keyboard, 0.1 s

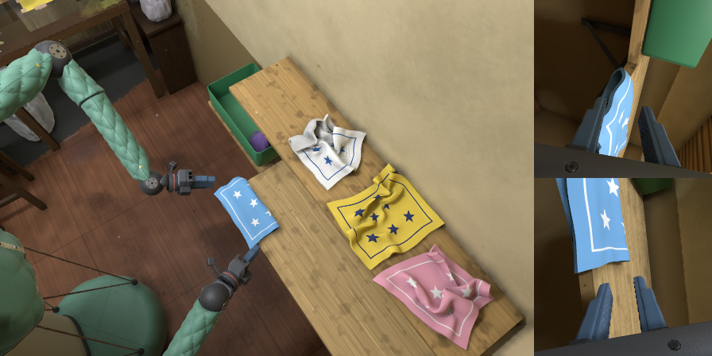R -61 1249 335, 56 31 77, 19 -95 25, 25. L -227 1272 599, 95 29 15, 29 -96 4, 37. Base. Camera 2079, -2 90 43, 100 2 0

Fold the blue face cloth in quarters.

R> r13 s4 e1 L> f2 w3 q2 l1 z3
